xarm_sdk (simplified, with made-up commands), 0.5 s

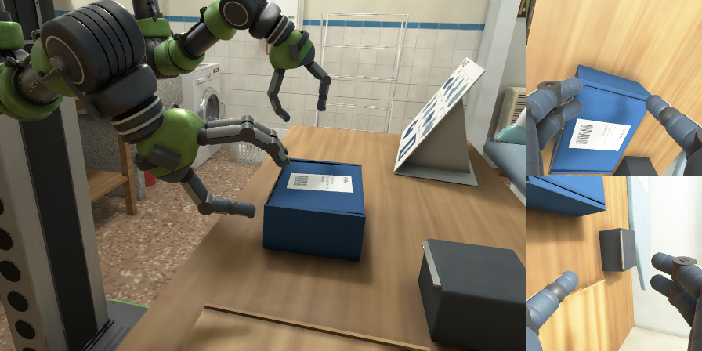R 557 -309 1023, 85 31 -42, 44 2 90, 69, tips 0 -44 145, 12 43 146, -12 43 146. L 552 56 1043, 24 6 -97, 91 33 25, 60, tips 0 39 145, 12 -38 147, -12 -38 147. Base. Camera 666 -734 1206, -22 90 -37, 97 25 3
right.set_servo_cartesian([556.7, -309.0, 1022.6, 115.2, -7.2, 106.9])
right.set_gripper_position(468)
right.move_thumb(0.0, -43.7, 145.2)
right.move_index(11.5, 43.0, 146.5)
right.move_middle(-11.5, 42.6, 146.4)
left.set_servo_cartesian([551.5, 56.1, 1042.7, 165.4, 1.2, 109.4])
left.set_gripper_position(406)
left.move_thumb(0.0, 39.2, 145.4)
left.move_index(11.5, -38.2, 146.7)
left.move_middle(-11.5, -38.1, 146.8)
base.move(0.0, 0.0, 0.0)

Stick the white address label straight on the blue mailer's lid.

right.set_servo_cartesian([556.5, -308.8, 1022.8, 115.1, -7.2, 106.9])
right.set_gripper_position(470)
right.move_thumb(0.0, -43.9, 145.2)
right.move_index(11.5, 42.5, 146.4)
right.move_middle(-11.5, 42.5, 146.4)
left.set_servo_cartesian([520.6, 123.0, 1054.6, 159.8, 2.3, 116.1])
left.move_thumb(0.0, 39.3, 145.5)
left.move_index(11.5, -37.7, 146.7)
left.move_middle(-11.5, -38.4, 146.8)
base.move(-0.1, -0.1, 0.0)
